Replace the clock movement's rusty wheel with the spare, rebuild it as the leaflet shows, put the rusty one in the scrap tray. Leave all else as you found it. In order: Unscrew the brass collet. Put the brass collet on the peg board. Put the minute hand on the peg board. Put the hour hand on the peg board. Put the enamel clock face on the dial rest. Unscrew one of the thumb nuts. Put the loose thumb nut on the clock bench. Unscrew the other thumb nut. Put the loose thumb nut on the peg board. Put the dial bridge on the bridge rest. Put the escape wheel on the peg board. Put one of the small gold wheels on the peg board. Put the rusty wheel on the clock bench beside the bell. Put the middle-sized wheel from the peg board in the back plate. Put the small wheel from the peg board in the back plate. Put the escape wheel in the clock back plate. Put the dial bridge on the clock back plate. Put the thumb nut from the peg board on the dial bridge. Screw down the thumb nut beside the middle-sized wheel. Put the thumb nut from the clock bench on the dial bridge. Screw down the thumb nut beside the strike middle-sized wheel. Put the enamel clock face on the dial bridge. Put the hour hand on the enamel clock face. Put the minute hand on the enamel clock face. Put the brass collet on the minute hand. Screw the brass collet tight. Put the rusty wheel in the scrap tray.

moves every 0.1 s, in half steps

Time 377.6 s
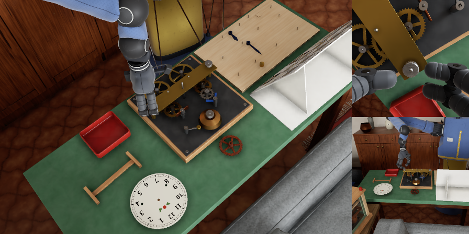C557 R450744422500600500507500400033t500471658i515527660m485527661e355639469

hold
hold
R502496502498500500500
hold
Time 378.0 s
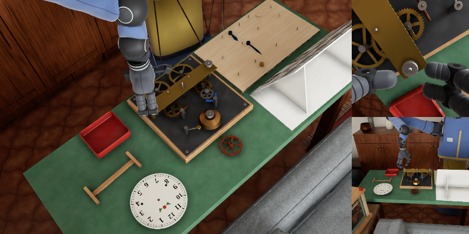C557 R450744421500600500507500400033t500471658i515527660m485527661e355638469

hold
Rt500500501i500501501
Rt500488507i500512507m500511506
Rt500459514i500541514m500541514
Rt500434508i500572507m500572507
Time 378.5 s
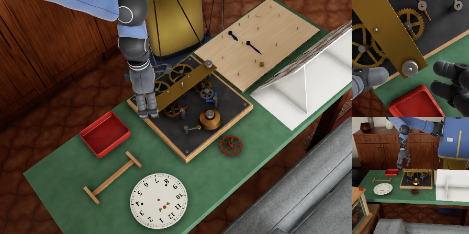C557 R450744421500600500507500400078t500449670i515550672m485550672e355638469

Rt500424492i500578493m500578493
Rt500446485i500555486m500555486
Ri500527488m500527488
Rt500490494
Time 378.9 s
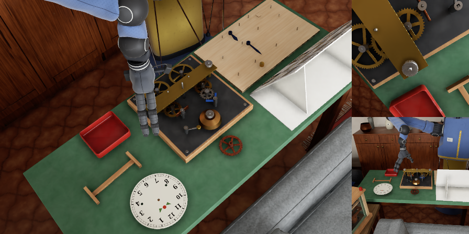C557 R450744421500600500507500400152t500384658i515617661m485617661e355638469

Ri500503498m500503498
R502498500500496502500t500503504i500496502m500496502
R503500488500478502500t500512511i500487508m500488508
R503504472500458500500t500513511m500488508e514494495
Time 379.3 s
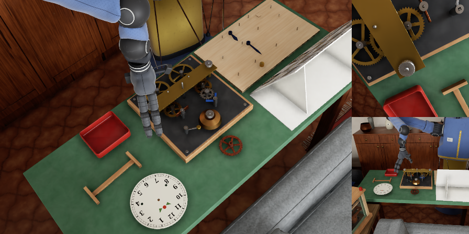C557 R450744419500600500519500402152t500388663i515611665m485611665e356638469

R504506456498440498500t500508506i500489507m500489507e522484495
R504508446498426500500t500503502i500497502m500496502e526486491
R505508442498420500500t500505503i500498502m500496502e531494485
R505510442498420498500t500501501i500501500m500501500e529498485
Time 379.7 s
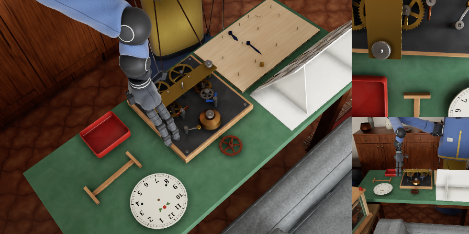C557 R451747407501600500569499428152t500395669i515605669m485604669e362635467

R505508442498418498500t500504502i500497501m500498501e533496485
R505508442496418498500t500501500i500498501m500501500e535496486
R507506442496418498500m500498501e537498484
R505506442498420500500t500499500i500499501m500499501e543498482
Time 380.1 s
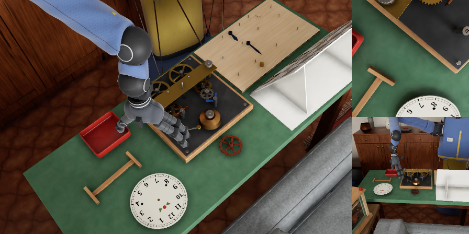C557 R452749393502600500598498483152t500397669i515603670m485604670e370633464

R505510442498420500500e549496482
R505510442498418498500m500499501e551496482
R505508440498416498500e557496480
R507506440498416498500e565496479
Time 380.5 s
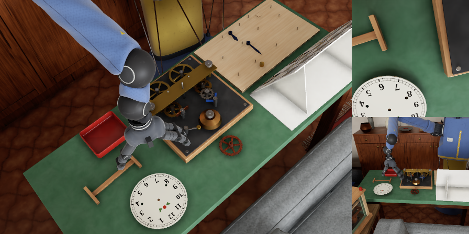C557 R453752379503600502589496545152t500396669i515602671m485603671e382630460

R507508442498418500500e569500479
R504508444498422500500e569508479
R504508446500424500500e563524475
R504506446500424500500e557534472
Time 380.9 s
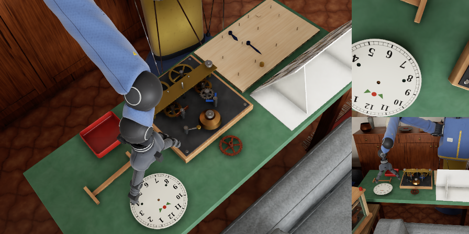C557 R454755366502600505547495588152t500396669i515602671m485603671e397631456

R506508446498424498500e557538470
R506508446498426500500e561544471
R506506448498428500500e565548471
R508506456500436500500e561550475
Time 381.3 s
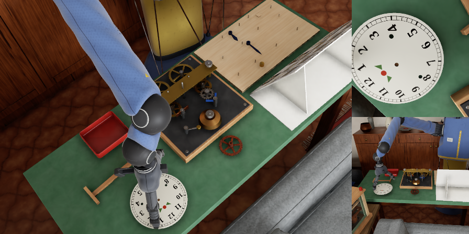C557 R455757354500600506492494600152t500396669i515602671m485603671e410639451

R503504466500448502500e553548478
R503502480498466502500e537534484
R502498494
hold
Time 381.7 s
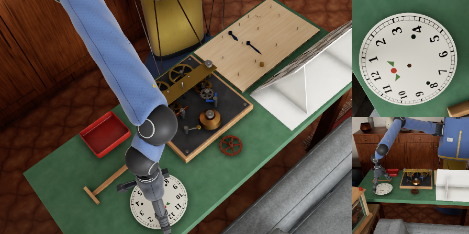C557 R455758350499600506472494596152t500396669i515602671m485603671e416644448

R500496504
hold
R502508502500500500500
R502520502e503542486
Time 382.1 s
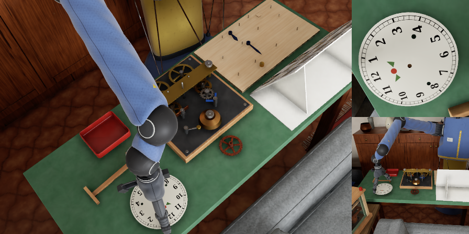C557 R455759350499600505472495596152t500396669i515602671m485603671e416644448

R500530502e495554484
R498532502e497552484
R500530504e503544486
R502528504
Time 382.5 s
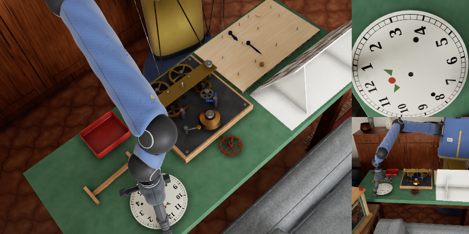C557 R455767350499600505472494596152t500396669i515602671m485603671e413652445

R504520504
hold
hold
R500496504
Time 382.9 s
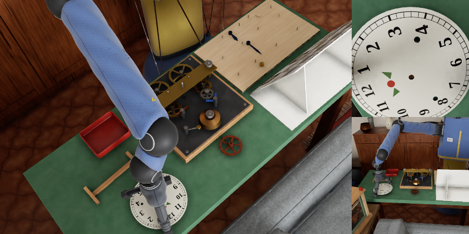C557 R455769350499600505472494596152t500396669i515602671m485603671e413654445

hold
Rt500506504i500496503m500494504
Rt500513507i500489507m500487507
Rt500513507i500489507
Rt500510504i500489505m500490504
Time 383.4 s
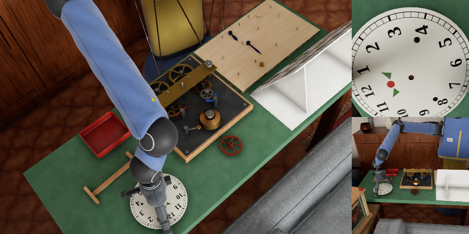C557 R455769350499600505472495596152t500403674i515597674m485596675e413654445

Rt500499500i500501499m500501500
Rt500502501i500500499m500498501
Rt500506502i500498500m500496501
Ri500497501m500495502
Rt500509503i500494503m500492503
Rt500507504m500492504
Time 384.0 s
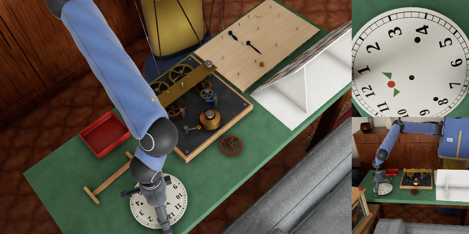C557 R455769350499600505472494596152t500406675i515595675m485595675e413654445

Ri500493504
Ri500494503
hold
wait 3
R500494502
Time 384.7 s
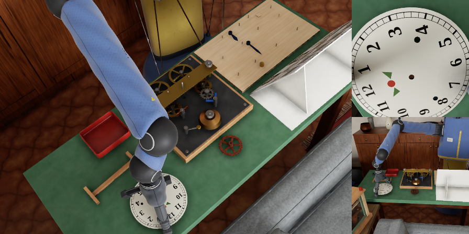C557 R455769350499600505472495596152t500405675i515595676m485595676e413654445

R500492502
R500490504
R502484504
R502480504
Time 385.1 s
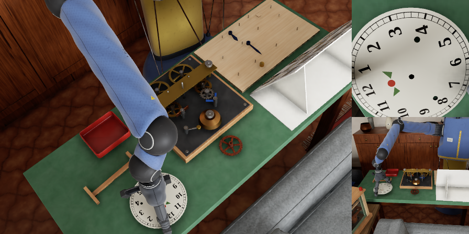C557 R455767350499600505472495596152t500405675i515595676m485594676e413653445

R502478502
R500484502
hold
R500496504
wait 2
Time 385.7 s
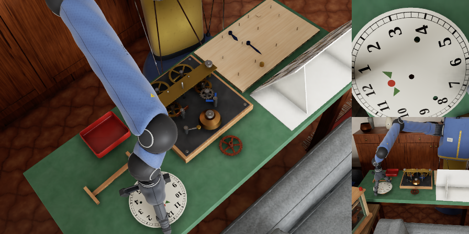C557 R455765350499600505472495596152t500405675i515595676m485594676e413652446

hold
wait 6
R502484504
R502470504
R502464506
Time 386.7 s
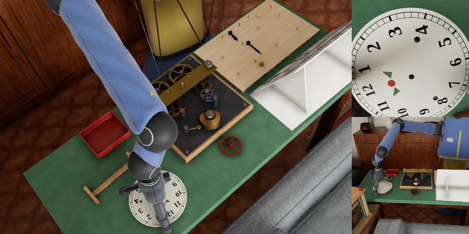C557 R455764350499600505472495596152t500405675i515595676m485594676e413651446

R502466510
R503462514
R503458518
R503458524
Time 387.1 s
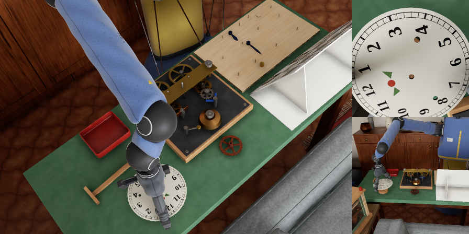C557 R456755352499600505472495596152t500405675i515595676m485594676e411646448

R505456528
R505456528
R507458524
R505466522
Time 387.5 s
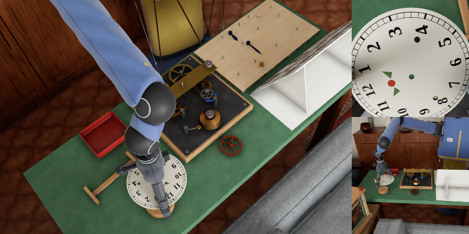C557 R457747357499600505472495596152t500405675i515595676m485594676e407640451

R503472518
R503484512
hold
R500496502
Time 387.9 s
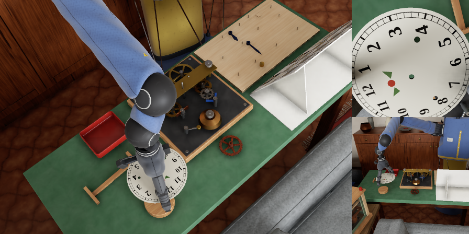C557 R457744360499600505472495596152t500405675i515595676m485594676e406638452

hold
R502494506
R505494516
R507494530
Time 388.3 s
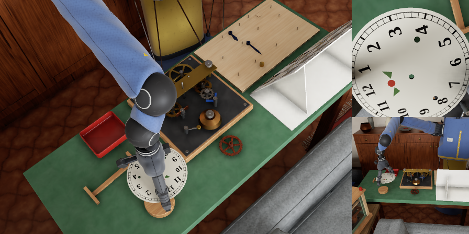C557 R457744360499600505472495596152t500405675i515595676m485594676e405637452

R508492542
R512490551
R514490555
R513494559e476492509
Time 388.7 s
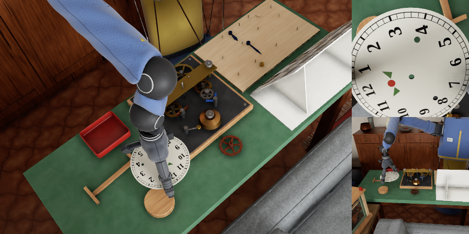C557 R460743371498600505472495596152t500405675i515595676m485594676e397635454

R515492559
R515492559502498500500
R513492559
R513492559
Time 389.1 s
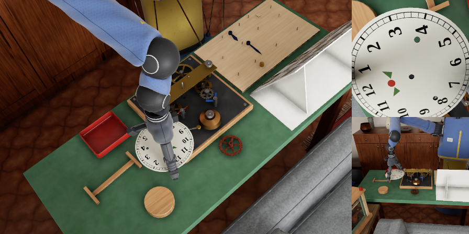C557 R463742383498600505472495596152t500405675i515595676m485594676e390632457

R513492559
R513492559
R515492559e482496507
R515492559e482496507
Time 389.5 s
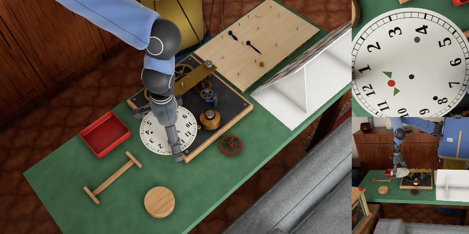C557 R466741396498600505471495596152t500405675i515595676m485594676e385630460

R513494559502498500500e482500505
R513496559e484502505
R514496557e484502505
R514496557e484502505
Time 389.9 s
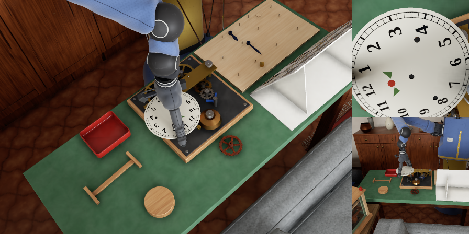C557 R469741408498600505471495595152t500405675i515595676m485594676e381630461

R513494559e486500505
R513496561e488500503
R513496559500498500500e488502503
R513496559e490502504
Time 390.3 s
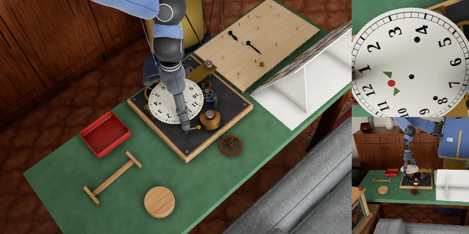C557 R471741419498600505470495595152t500405675i515595676m485594676e378629463

R513496559e492502502
R514496557e492502502
R512496553e494502502
R510498546e494504500
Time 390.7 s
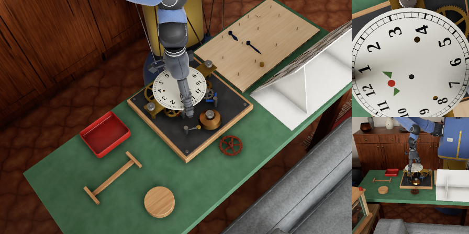C557 R474741431498600504470496595152t500405675i515595676m485594676e376628464

R508502536e496506498
R507508526e498508496
R507510518502498498500e498510496
R505510516
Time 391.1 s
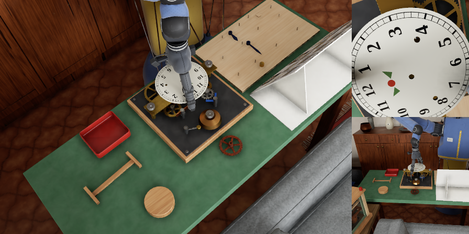C557 R476743438499600505469495595152t500405675i515595676m485594676e376629464

hold
R502498504
hold
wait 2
R500498502
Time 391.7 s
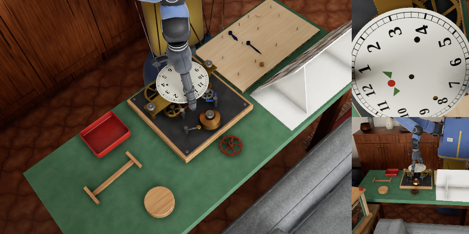C557 R476744439499600505469495595152t500405675i515595676m485594676e376629463

R500500502
R500502504
R502502504
R502500502
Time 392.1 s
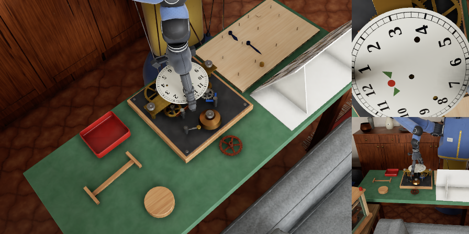C557 R476745440499600505469495595152t500405675i515595676m485594676e376630463

R502500502
R500504502
R500508502
R502508504
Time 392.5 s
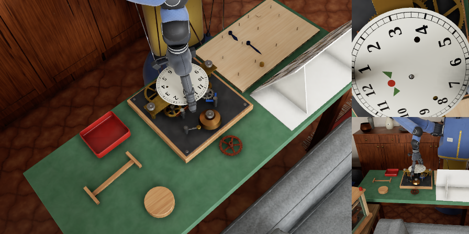C557 R476747439499600505469495595152t500405675i515595676m485594676e376631462

R502506504
R502506502
R502508502
R500508502
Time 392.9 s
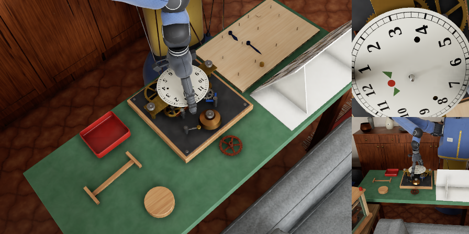C557 R476749439499600505469495595152t500405675i515595676m485594676e376632462

R500506504
R502502504
R502500502
R502500502
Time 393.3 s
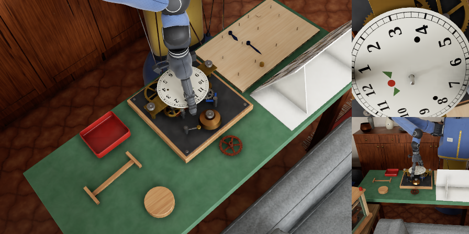C557 R476751439499600505469495595152t500405675i515595676m485594676e376633461

R502502502
hold
R500500504
R500500504
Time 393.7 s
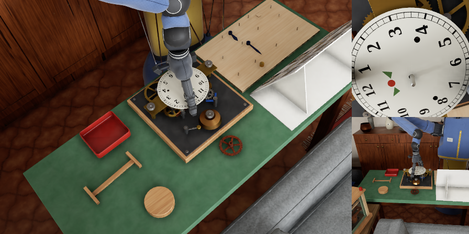C557 R476752439499600505469495595152t500405675i515595676m485594676e376634461

R500500502
R502500502
R502500502
hold
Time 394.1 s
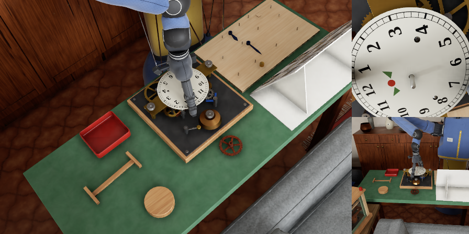C557 R476753439499600505469495595152t500405675i515595676m485594676e377634461

hold
R502498504t500505502i500496501m500494502
Rt500502501i500499501m500498501
Rt500499500i500501500m500501500
Rt500498499i500502499m500503499
Rt500497498i500503498m500503498
Rt500497498i500504497m500504497
Rt500493494i500507495m500506495
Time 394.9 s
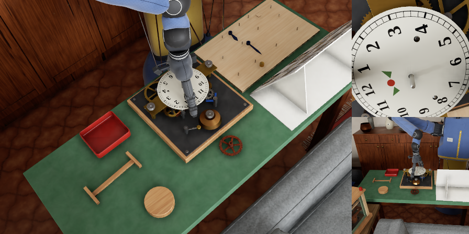C557 R476753440499600505469495595152t500401673i515598674m485598674e377634461

Rt500495496i500505497
Ri500503498
Rm500502499
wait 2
R500478502
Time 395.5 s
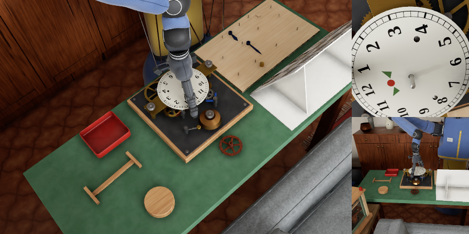C557 R476753440499600505469495595152t500396669i515602671m485603670e377634461

R500458502e500482510
R502450502e497474514
R502456502
R502474502
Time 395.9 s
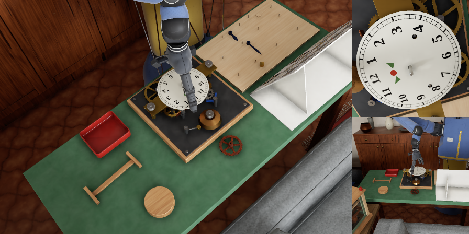C557 R476744440499600505469495595152t500396669i515602671m485603670e376629463

hold
R500498502
hold
hold
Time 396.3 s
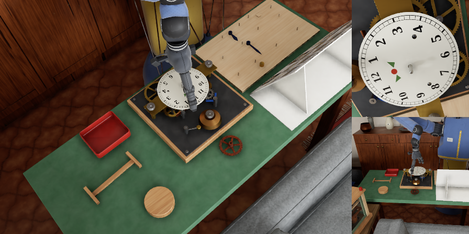C557 R476743439499600505469495595152t500396669i515602671m485603670e376629464

Rt500502502i500498501m500498502
Rt500506504i500495503m500494504
Rt500510506i500491506m500490506
Rt500510506i500490506m500489506
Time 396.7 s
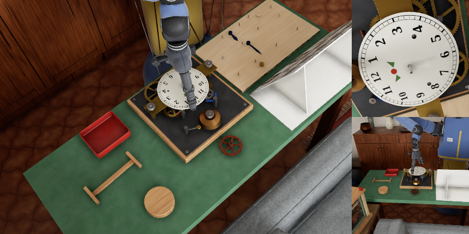C557 R476743439499600505469495595152t500403673i515597675m485597675e376629464

hold
hold
Ri500498501
hold
R502494502t500505500i500495500m500495500
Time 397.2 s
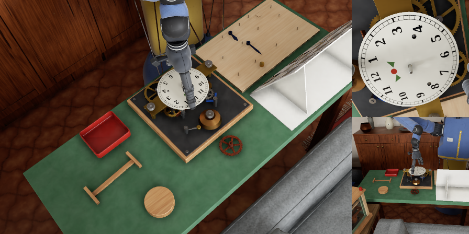C557 R476743439499600505469495595152t500408676i515591678m485591678e376629464

R502476502t500512500i500487500m500487500
R504458506t500512500m500487500
R507456514498504500500t500510500i500488500m500488500
R515468523496510500500t500508500i500488500m500488500
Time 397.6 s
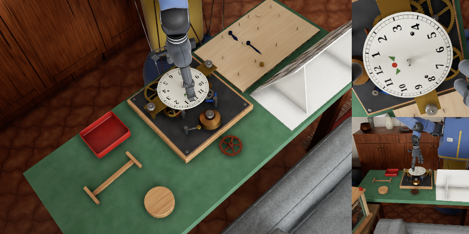C557 R476737440499600504470496595134t500420677i515578678m485577678e375626465

R528488539494520500500t500506500i500488500m500488500
R541500558494530500500t500506500i500488500m500488500e522494495
R551504574496540500500t500506500i500488500m500488500e534492492
R558502585498548500500t500507500i500488500m500488500e545496486
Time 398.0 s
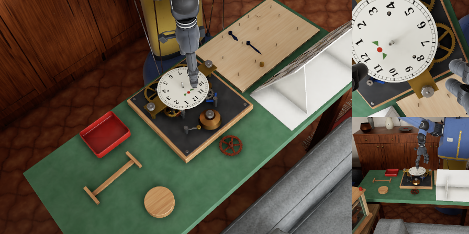C557 R485736452500600500492500600112t500428677i515563678m485562678e381623465

R560502587500550500500t500508499i500488500m500488500e551498484
R560502587502550500500t500509499i500488500m500488500e555498484
R560502587502550498500t500510500i500488496m500488495e559498487
R560504585502548498500t500510500i500488491m500488490e561498487
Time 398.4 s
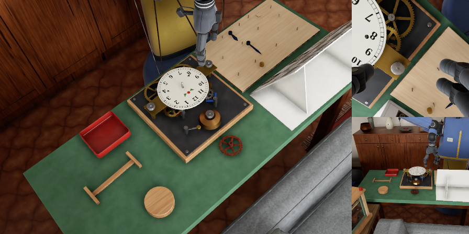C557 R496737468500600500526501596091t500437676i515551678m485550678e394621462

R555504576502542500500t500510500i500487485m500487483e561500487
R547508568502534500500t500510500i500488486m500488487e555504488
R543524562502530498500t500511494i500489490m500489491e555514484
R543544562502532498500t500512489i500490496m500490497e563524479
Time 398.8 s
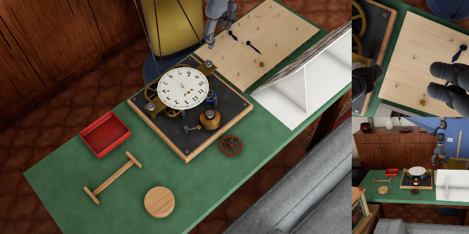C557 R508739484500600500554500584062t500449676i515534663m485533662e410621460

R545556566500534498500t500512485i500491499m500494499
R549558570500538500500t500513487i500495500m500495500
R547556570500538500500t500510492i500495500m500495500
R543552564500536498500t500508497i500496500e579536485
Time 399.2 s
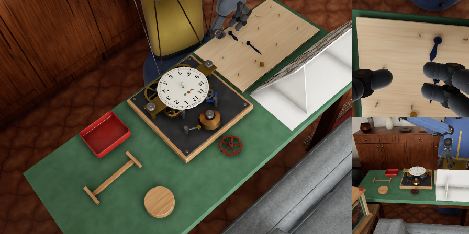C557 R519753500499600500577501563035t500467659i515525660m485525660e431627455

R534542552500528498500t500506499e560530491
R524528537502520498500t500505500e540524494
R513512521502510498500t500503500e516516495
R504502506t500503499i500499499m500499499
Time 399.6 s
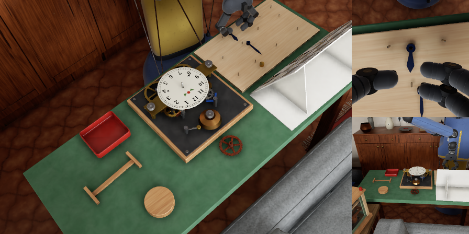C557 R525760508500600500587500550026t500473659i515521660m485522660e442631455

Rt500503500i500500499m500499500
Rt500502499i500499499
Rt500503499i500497499m500497499
Rt500501500i500500501m500499500
R502498502t500501501i500501501m500501501
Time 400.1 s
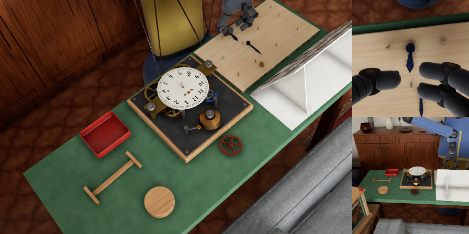C557 R525760508500600501587499550021t500476658i515520659m485520659e441632454

hold
R502498502
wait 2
R500514502
R500530502
